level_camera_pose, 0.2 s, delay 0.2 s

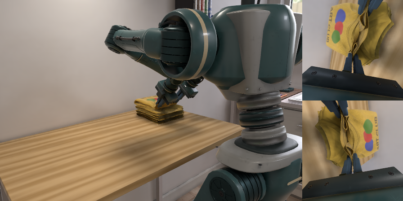R 124 288 1213, -53 75 40, -50 -66 56, 6. L 33 291 1134, -35 74 58, 50 67 -55, 6. Base. Camera 1186, -1 23 97, 100 2 0
R531572553447575540450434556006 L508573534465574558550567445006 B500500500

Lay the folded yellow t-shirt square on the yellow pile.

R532574552446574541451433555005 L509575533464573559548568445005
